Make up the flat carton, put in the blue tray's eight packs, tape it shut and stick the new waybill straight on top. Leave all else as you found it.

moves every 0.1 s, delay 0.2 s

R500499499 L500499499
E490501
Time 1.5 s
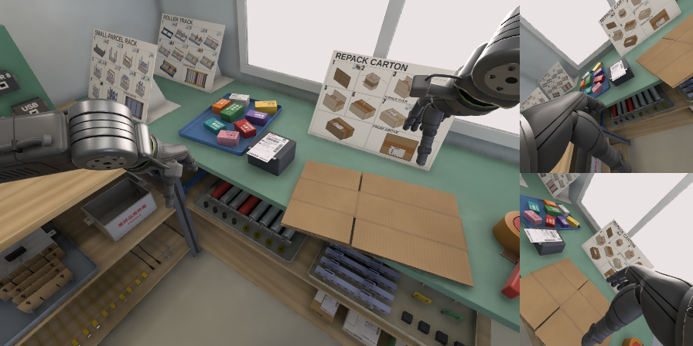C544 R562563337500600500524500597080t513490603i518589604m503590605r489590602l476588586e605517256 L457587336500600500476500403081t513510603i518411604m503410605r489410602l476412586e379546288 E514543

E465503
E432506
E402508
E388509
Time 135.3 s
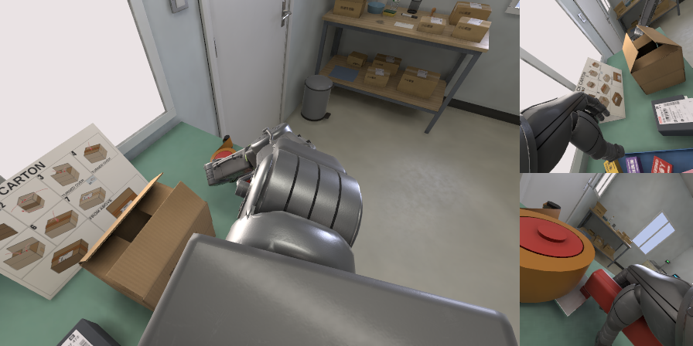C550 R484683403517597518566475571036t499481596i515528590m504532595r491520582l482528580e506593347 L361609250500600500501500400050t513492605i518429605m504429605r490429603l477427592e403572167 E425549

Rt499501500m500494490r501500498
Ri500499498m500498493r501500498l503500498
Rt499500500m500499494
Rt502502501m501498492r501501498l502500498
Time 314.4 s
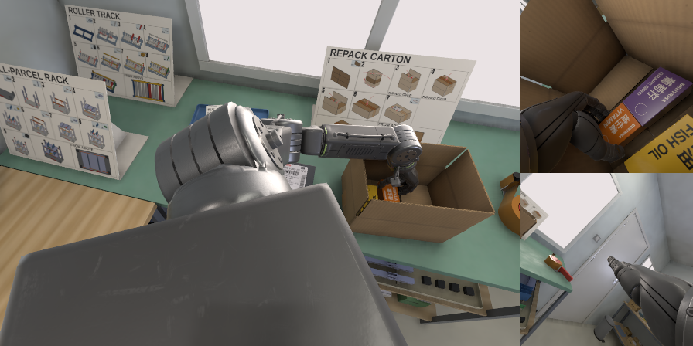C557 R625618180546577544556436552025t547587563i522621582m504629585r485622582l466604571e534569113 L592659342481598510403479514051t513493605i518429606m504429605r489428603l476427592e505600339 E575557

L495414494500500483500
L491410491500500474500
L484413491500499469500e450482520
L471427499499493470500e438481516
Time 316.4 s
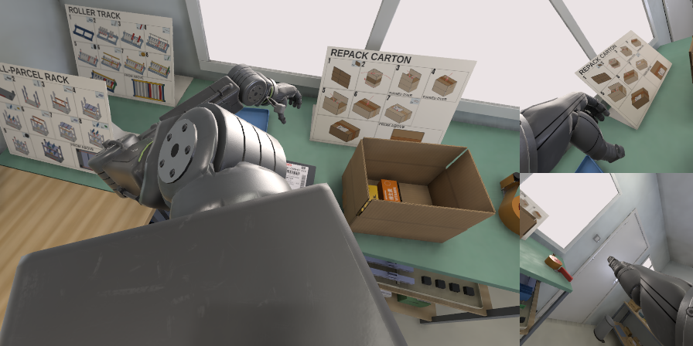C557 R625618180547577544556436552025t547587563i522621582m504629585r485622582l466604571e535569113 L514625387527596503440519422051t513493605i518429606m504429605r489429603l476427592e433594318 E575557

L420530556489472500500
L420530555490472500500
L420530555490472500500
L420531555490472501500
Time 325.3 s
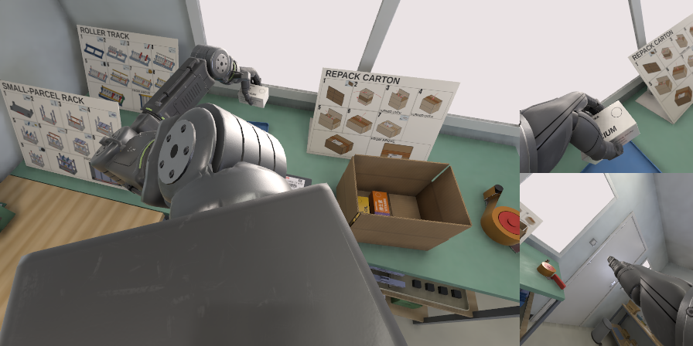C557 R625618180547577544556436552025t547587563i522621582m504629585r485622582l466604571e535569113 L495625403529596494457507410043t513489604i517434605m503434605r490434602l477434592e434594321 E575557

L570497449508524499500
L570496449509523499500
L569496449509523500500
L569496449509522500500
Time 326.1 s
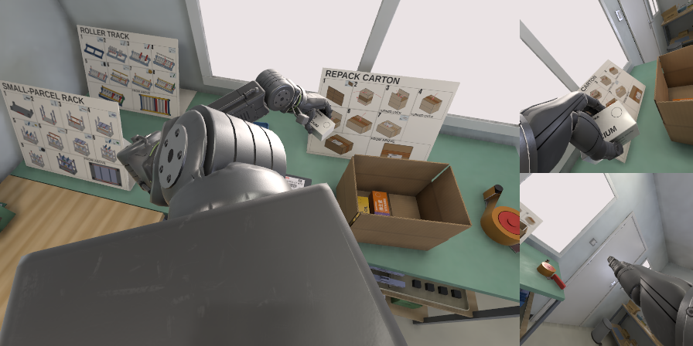C557 R625618180547577544556436552025t547587563i522621582m504629585r485622582l466604571e535569113 L538625372526596498419521445043t513489604i517434605m503434605r490434602l477435592e443599325 E575557

L567500448510522501500
L567502447510522501500i501512498r500502500
L566503447510523501500
L566504447510523500500
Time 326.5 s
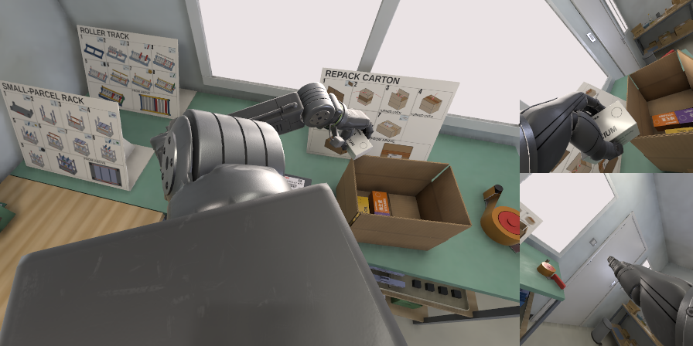C557 R625618180547577544556436552025t547587563i522621582m504629585r485622582l466604571e535569113 L560625355525597502408524468043t513489604i517434605m503434605r490434602l477435592e456601333 E575557

L565505447510523500500
L565506447509523500500
L562506449509522501500
L545504462507517500500
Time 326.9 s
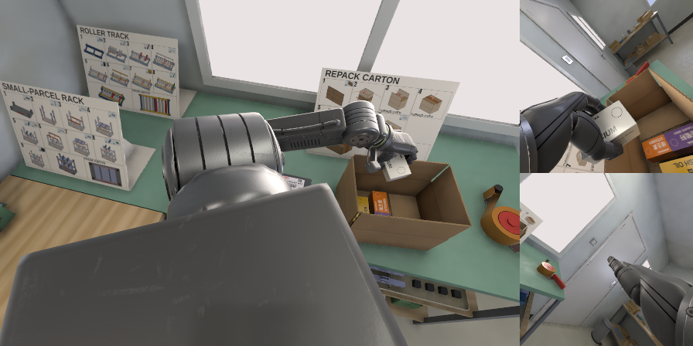C557 R625618180547577544556436552025t547587563i522621582m504629585r485622582l466604571e535569113 L581626339524597507403525493043t513489604i519434605m504434605r490434602l477435592e474604338 E575557

L526501478
hold
L501499498
hold
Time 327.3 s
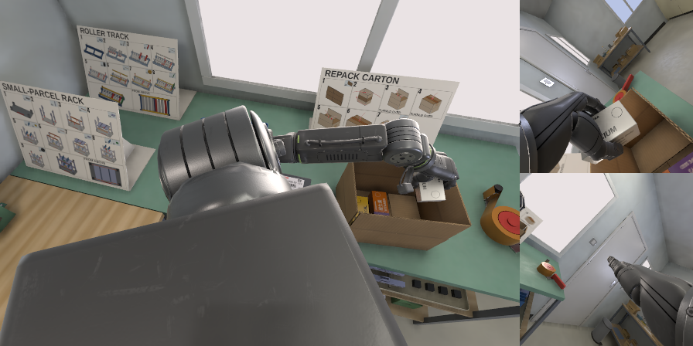C557 R625618180546577544556436552025t547587563i522621582m504629585r485622582l466604571e534569113 L596628326525596510404523514043t513489604i519434605m504434605r490434602l477435592e491606336 E575557

hold
hold
hold
L499500501
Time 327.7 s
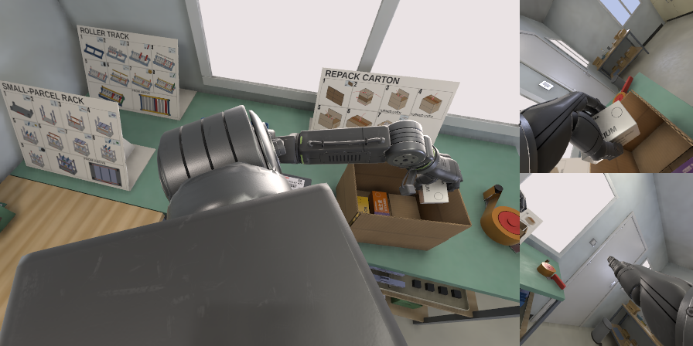C557 R625618180547577544556436552025t547587563i522621582m504629585r485622582l466604571e535569113 L598628325526596510404524516043t513489604i519434605m504434605r490434602l477435592e492606336 E575557

hold
hold
hold
hold
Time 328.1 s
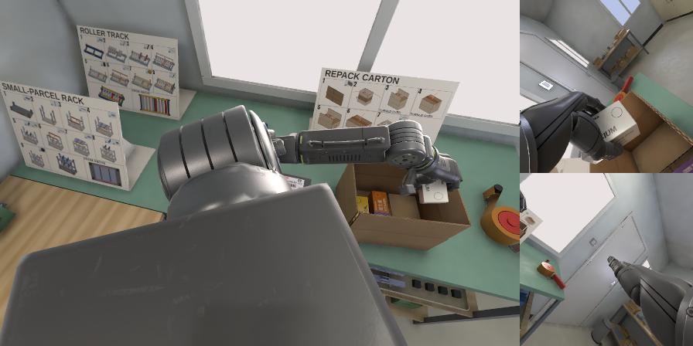C557 R625618180547577544556436552025t547587563i522621582m504629585r485622582l466604571e534569113 L597628325526596510404524516043t513489604i519434605m504434605r490434602l477435592e492606336 E575557

L505521497492501508500e513503494
L511543494485502515500e527504490
L516562492478503522500e540505486
L518568491476503523500
L516569491478502522500
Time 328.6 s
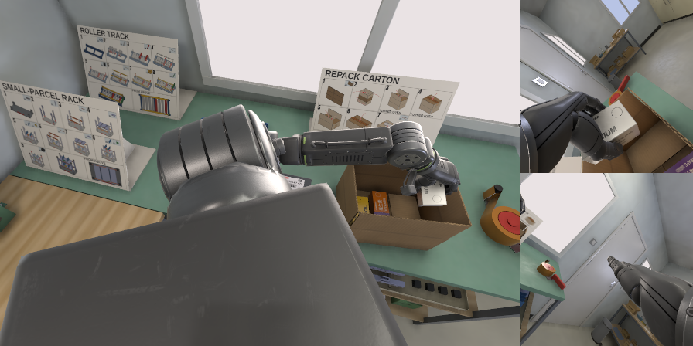C557 R625618180547577544556436552025t547587563i522621582m504629585r485622582l466604571e535569113 L599634325519598504403519515043t513489604i519434605m504434605r490434602l477435592e495607335 E575557

L513568492481502518500t502477495i499511498
L508565494488501512500
L503562496493501507500
L500555498
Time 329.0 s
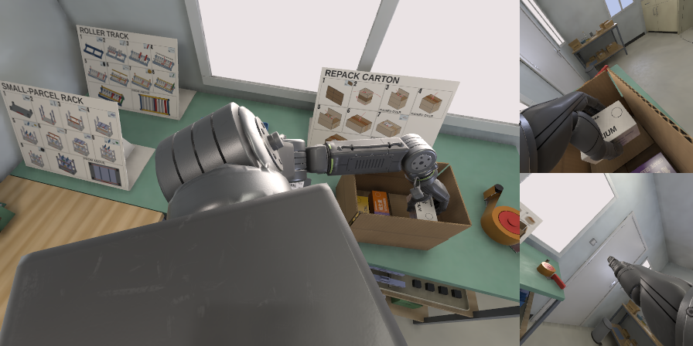C557 R625618179547577544556436552025t547587563i522621582m504629585r485622582l466604571e534568113 L603656321495598480401498516043t513489604i519434605m504434605r490434602l477435592e509607329 E575557

L499548499
L499537500
L498527500
L498516500
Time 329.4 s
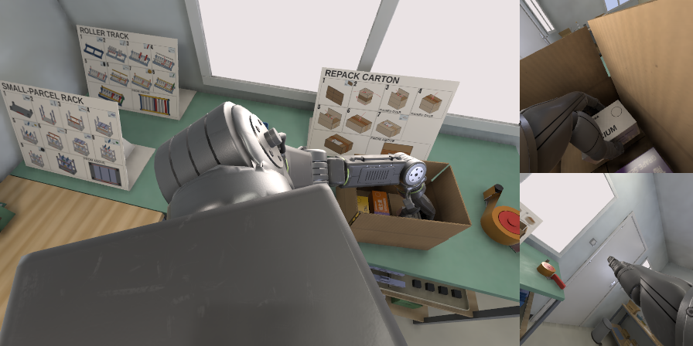C557 R625618180547577544556436552025t547587563i522621582m504629585r485622582l466604571e534568113 L604674320488596473402493517043t514489604i518433605m504434605r490434602l477435592e518608322 E575557

hold
hold
hold
Lt500477495l500501500
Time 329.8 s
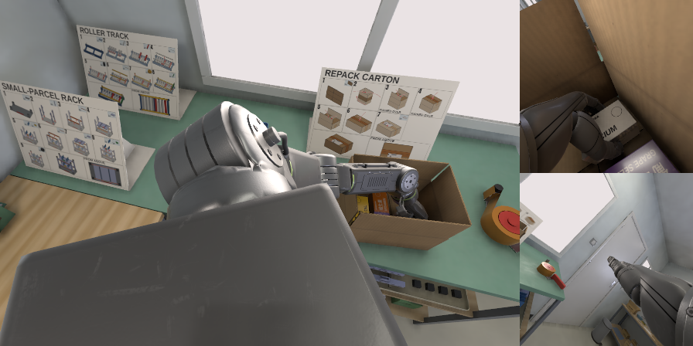C557 R625618180547577544556436552025t547587563i522621582m504629585r485622582l466604571e534569113 L604681320488596474402493517043t514489604i518433605m504434605r490434602l477435592e522607319 E575557

hold
Lt500488499i500506500m500504500r500501500
L499500500t501500500i500500501m500500501r500500501l500499500
Lt500501500i500499500m500499500r500499500
Lt500501500i500498500m500498500r500498500l500498500
Lt500501499i500498499m500498499r500497500l500497500
Lt500502500i500497500m500497500r500496500l500496500
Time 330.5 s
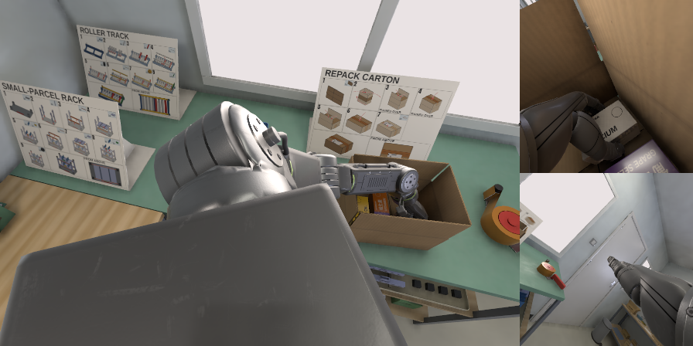C557 R625618180547577544556436552025t547587563i522621582m504629585r485622582l466604571e534569113 L604681320488596474402493517046t514491604i518432606m504432606r490433602l477434592e522607319 E575557

Lt499505500i500496500m500496500r500492500l500493500
Lt499503500r500492500
Lt499501500r500493500
Lr499495500l500499500
hold
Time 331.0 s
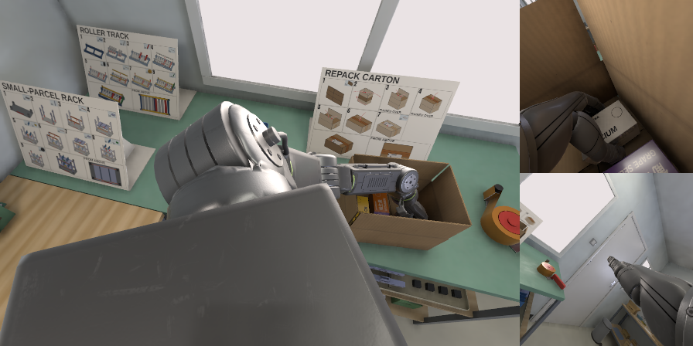C557 R625618180547577544556436552025t547587563i522621582m504629585r485622582l466604571e534569113 L604681320488596474402493517054t513495604i518428605m504428606r490428602l477427592e522607319 E575557

hold
L499498501
L499496501
L499490501r500499500
L499480500r500503500
L498465500500500499500
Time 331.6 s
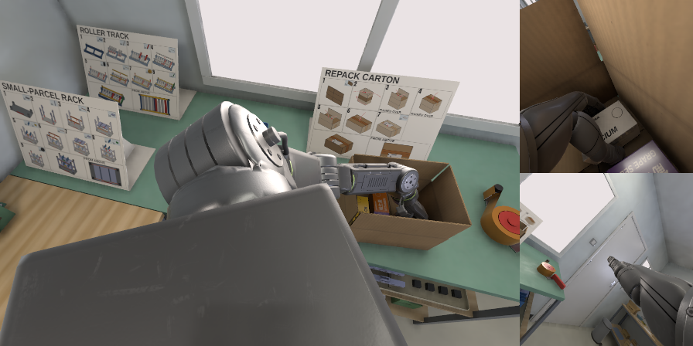C557 R625618180546577544556436552025t547587563i522621582m504629585r485622582l466604571e534569113 L604681320488596474402493517054t513494604i518427605m503428606r489423602l477426592e522607319 E575557

L497448501501500498500
L494431503505499494500
L489418505511498489500
L482411508517497483500
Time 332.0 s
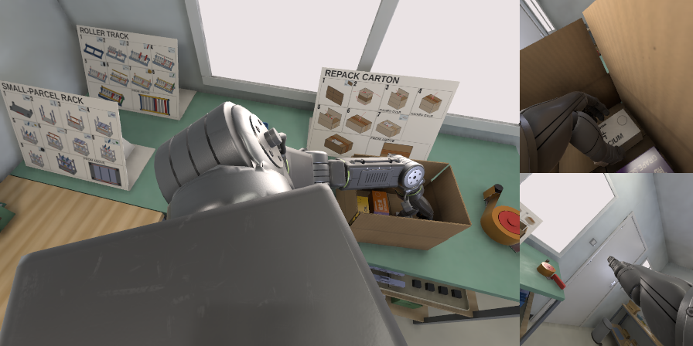C557 R625618180546577545556436552025t547587563i522621582m504629585r485622582l466604571e534568113 L604672320489596474402493517054t513494604i518427605m504428606r489426602l477426592e517608323 E575557

L474409511523496477500
L463419514524493476500
L450434519521489480500e431494516
L436455524514483486500
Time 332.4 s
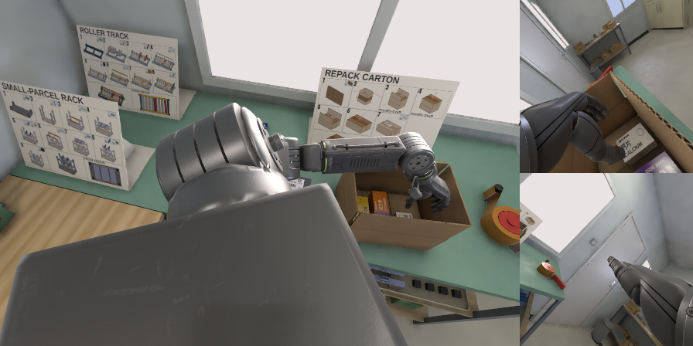C557 R625618180546577545556436552025t547587563i522621582m504629585r485622582l466604571e534568113 L601646323505599490401506514054t513494604i518427605m504428606r489426602l477426592e501607333 E575557

L423474530507477492500
L414489534503473496500
L409496536500471498500e413493476
L407502535499469500500e416494462
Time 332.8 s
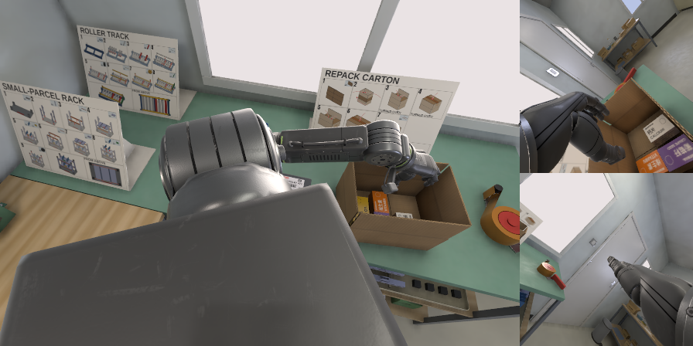C557 R625618180546577545556436552025t547587563i522621582m504629585r485622582l466604571e534569113 L584629331523597511403523501054t513494604i518427605m504428606r489426602l477426592e478606337 E575557

L407507533498467501500e423496448
L407517530497464503500e433499435
L408527527495461504500
L409536523494458505500
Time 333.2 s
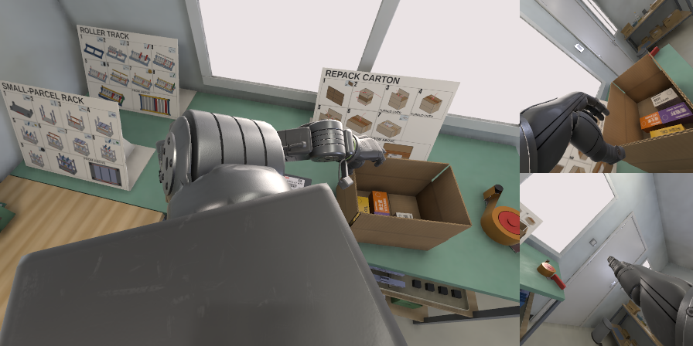C557 R625618180546577545556436552025t547587563i522621582m504629585r485622582l466604571e535569113 L557629342521596517408525470054t513494604i518427605m504428606r489426602l477426592e452604327 E575557

L409541520493456505500
L409544518492455505500e476498430
L409546518492454505500e478489450
L409546518492454505500e483488462
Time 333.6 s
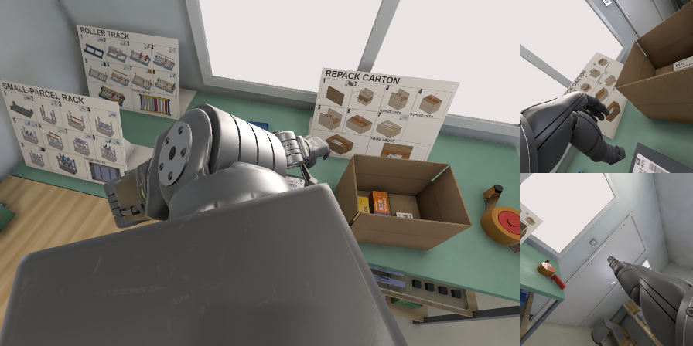C557 R625618180547577544556436552025t547587563i522621582m504629585r485622582l466604571e535569113 L529638350511598517429519433054t513494604i518427605m504428606r489426602l477426592e436605304 E575557

L409546519492454505500e492494465
L410547518491454505500e502503467
L409547518491454505500e509508472
L424539514493462504500e510510481
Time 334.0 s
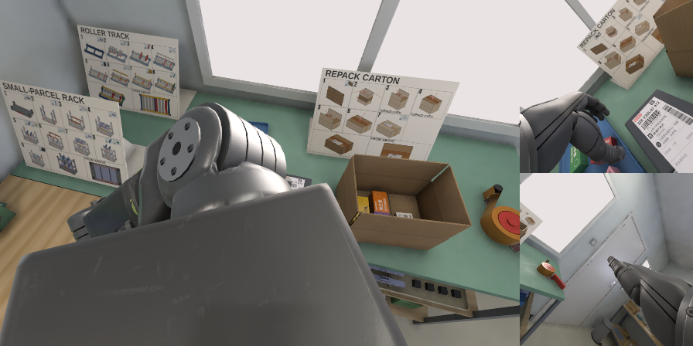C557 R625618180547577544556436552025t547587563i522621582m504629585r485622582l466604571e535569113 L501652356500600510468509406054t513494604i518427605m504428606r489426602l477426592e430602289 E575557

L449526508495475503500
hold
L490505501
L496502501500498501500
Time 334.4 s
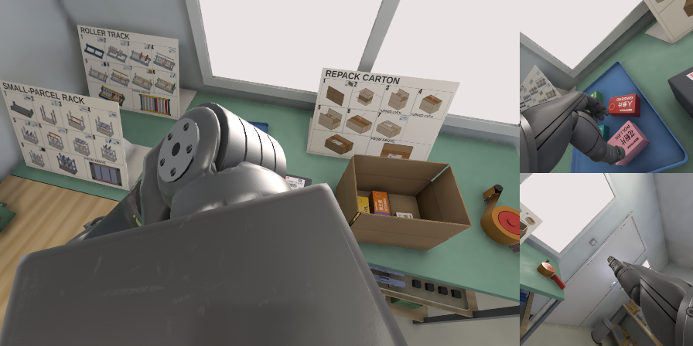C557 R625618180547577544556436552025t547587563i522621582m504629585r485622582l466604571e535569113 L477664360494600500510501400054t513494604i518427605m504428606r489426602l477426592e432604282 E575557

hold
hold
L500508500t500502500i499498500m500497500r500498500l500498500
L500516499
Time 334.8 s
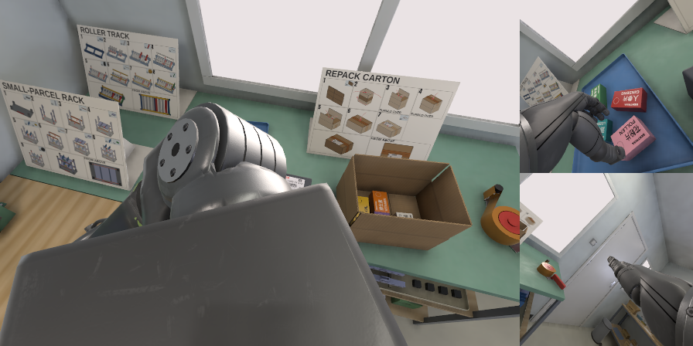C557 R625618180547577544556436552025t547587563i522621582m504629585r485622582l466604571e535569113 L474665361493600499514500401054t513494604i518427605m504428606r489426602l477426592e432604282 E575557

L501524499i500498500l500498499
L501526499i500499500e504504505
L501527500e500500511
L500528500e497497516
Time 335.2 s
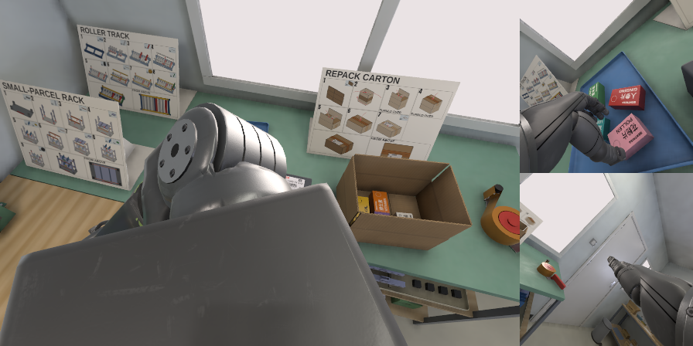C557 R625618180547577544556436552025t547587563i522621582m504629585r485622582l466604571e535569113 L474669360493600499514500401058t513496604i517425605m503425606r489425602l478425592e434605281 E575557

L499529500l499497499e497497518
L499527500e498498518
L499519500e499499513
L499511500
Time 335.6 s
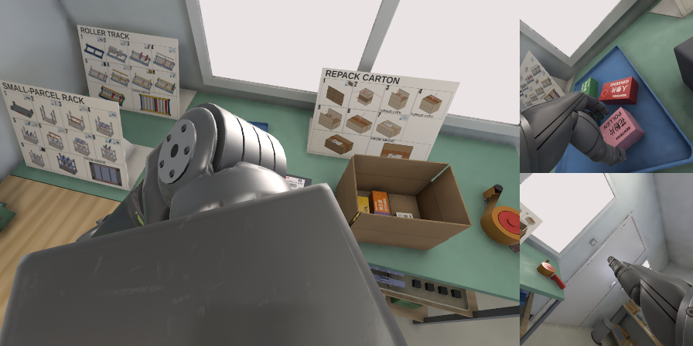C557 R625618180547577544556436552025t547587563i522621582m504629585r485622582l466604571e535569113 L475678360493600499514500401059t513496604i518425606m503425606r489424602l478426592e434606285 E575557

hold
hold
hold
hold
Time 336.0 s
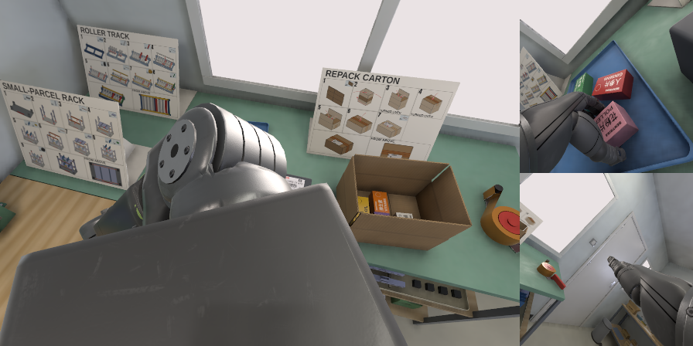C557 R625618180547577544556436552025t547587563i522621582m504629585r485622582l466604571e535569113 L474683360493600499514500401059t513496604i517425606m503425606r489424602l478425592e434605288 E575557

L500500501t500493500i500505500m500506500r501506500l499505500
Lt500488500i500510500m500511500r501511500l499511500
Lt500488500i500511500m500512500r500512500
Lt500495500i500502500m500501499r500505500l500503499
Lt501483497i500506499m500503499r500502500l500500499
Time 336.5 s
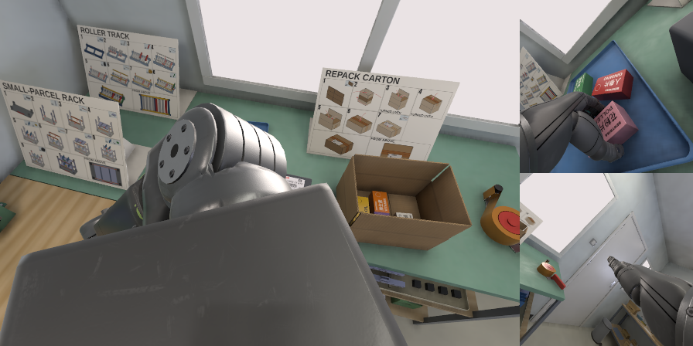C557 R625618180547577544556436552025t547587563i522621582m504629585r485622582l466604571e535569113 L474683360493600499514500401045t513489604i517432606m504432606r490432602l477433593e434605289 E575557

Lt502467490i500514497m500506497r500504499
Lt503460485i500521495m500511497r500506499
Lt502463486
Lt502462485i499524494m500514497r501506499l500504500
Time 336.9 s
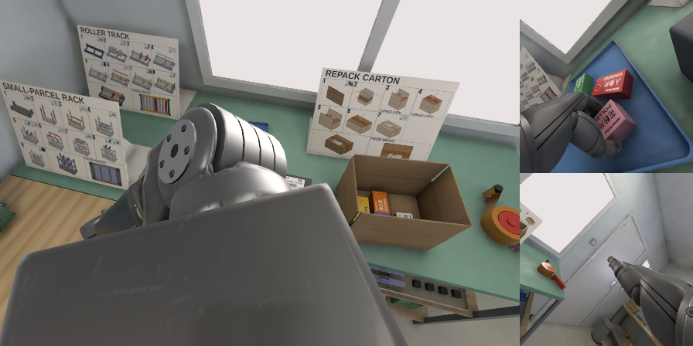C557 R625618180547577544556436552025t547587563i522621582m504629585r485622582l466604571e535569113 L474683360493600499514500401039t514485604i517433605m503433605r489434602l477434592e434605289 E575557

Lt501465487i499522495m501513497
Lt501469489i500519496m501511497l500503500
Lt500473492i501515497m501508498r500504499
Lt499478494i501512498m500507499
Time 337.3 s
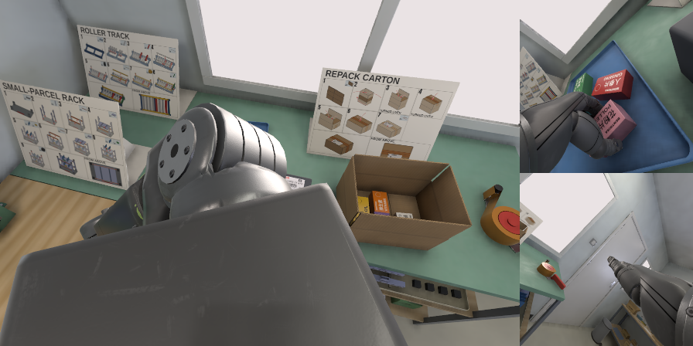C557 R625618180547577544556436552025t547587563i522621582m504629585r485622582l466604571e535569113 L474683360493600499514500401038t514485604i517434605m503434605r490435602l477436592e434605289 E575557

L500499500t498481496i500510499m500506500r500503500e496497505
L500494500t497483496i500509499m500506499r500502500e492491509
L499485500t497484497m500505499e487487511
L503473500500503500500t497484497l501501500e485483509
L511462498501506500500t498480496i500510499m500506499e485484504
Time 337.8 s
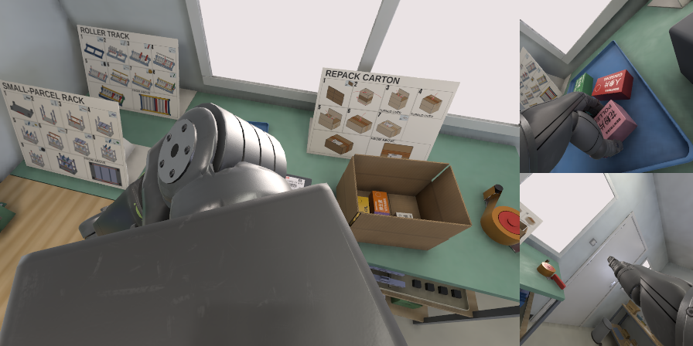C557 R625618180547577544556436552025t547587563i522621582m504629585r485622582l466604571e535569113 L475683360493600499514500401040t514486604i518434605m503434605r489435602l477436592e433605290 E575557

L526454495502514499500t499475494i500512498m501507499r501503500e487485502
L543451492504522498500t500472493i500513498l500501500e489487506
L560450488506530497500m501507498r501504499e491488515
L571452486507536497500t500474493e494489526
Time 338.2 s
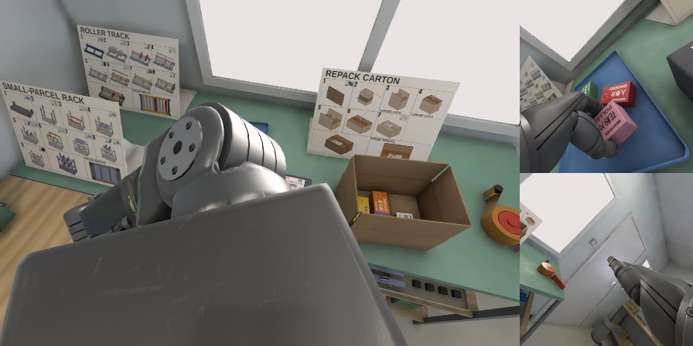C557 R625618180547577544556436552025t547587563i522621582m504629585r485622582l466604571e535569113 L478673359493600500509501400040t512487605i518434605m503435605r489435602l477436592e428600291 E575557

L577452485508540497500t500475493i499512498m500507498e498489537
L580453484508542497500t500475494r500503500e503490546
L581453484508542496500t500476494e509490555
L581453484507542496500
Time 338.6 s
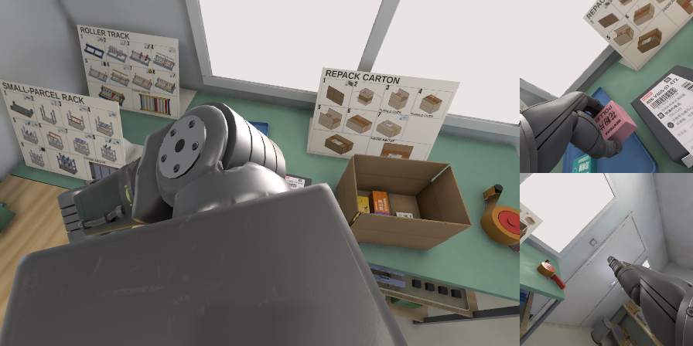C557 R625618180547577544556436552025t547587563i522621582m504629585r485622582l466604571e535569113 L498657356497600509474508404039t513486605i518434605m504435605r490435602l477436592e426596298 E575557

L580453484507542496500i500511498
L581453484507542496500t500477494
L582457484507541496500e544481576
L584464484506540497500e556478576
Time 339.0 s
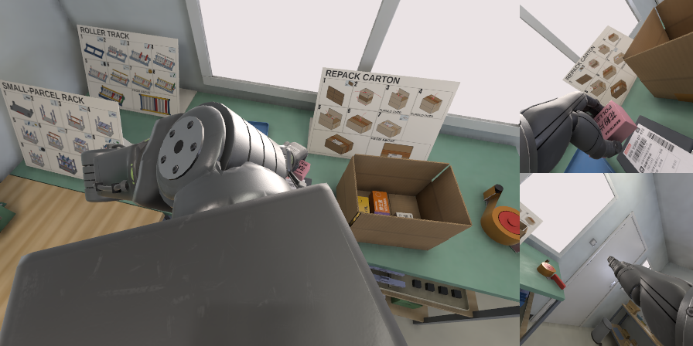C557 R625618180547577544556436552025t547587563i522621582m504629585r485622582l466604571e535569113 L523642351506598517435517426039t513486605i517434605m503434605r490435602l477436592e431593316 E575557

L586473484505537498500e569478572
L589483484503534499500
L590490485502532499500
L591494486502530499500
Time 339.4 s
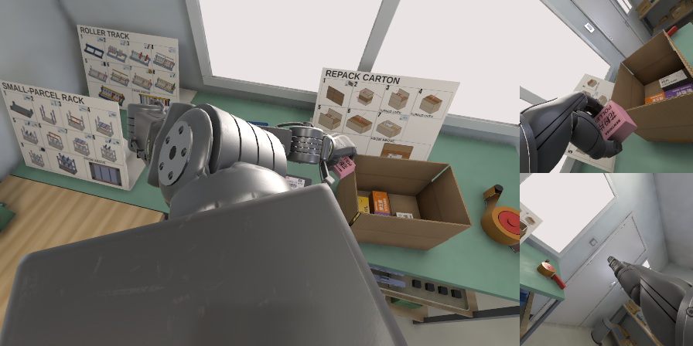C557 R625618180547577544556436552025t547587563i522621582m504629585r485622582l466604571e535569113 L550631345517597519411523461039t513486604i517434605m503435605r490435602l477436592e447588339 E575557

L591496487502529499500
L592496486502529499500
L579496487501525499500
L552495491501517499500
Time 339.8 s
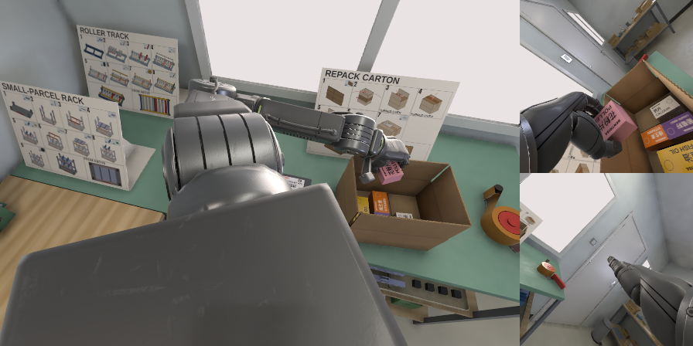C557 R625618180547577544556436552025t547587563i522621582m504629585r485622582l466604571e535569113 L578629339522597514403523493039t513486604i517434605m503435605r490435602l477436592e473587351 E575557

L526495495
hold
hold
hold
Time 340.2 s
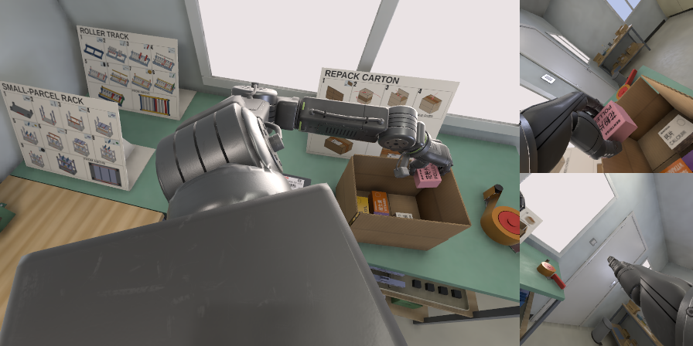C557 R625618180546577544556436552025t547587563i522621582m504629585r485622582l466604571e534569113 L598629336524597510404522515039t513486604i517434605m503435605r490435602l477436592e491590350 E575557

L506522504499501504500
L512545507499502510500
L517564510498503514500
L519569510498504516500
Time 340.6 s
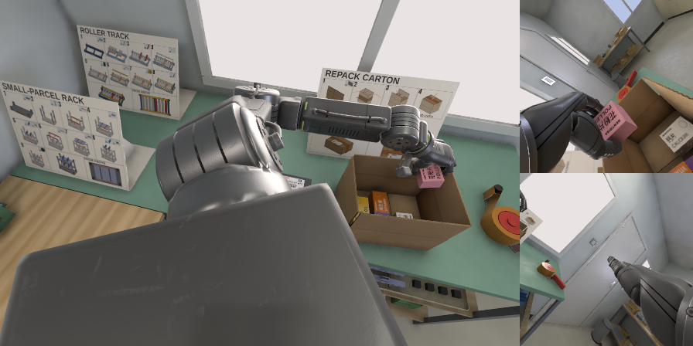C557 R625618180547577544556436552025t547587563i522621582m504629585r485622582l466604571e535569113 L599629336524596510404523515039t513486604i517434605m503435605r490435602l477436592e493590350 E575557

L517570509499503515500
L514569507499503513500
L508567505
L504564502500501504500
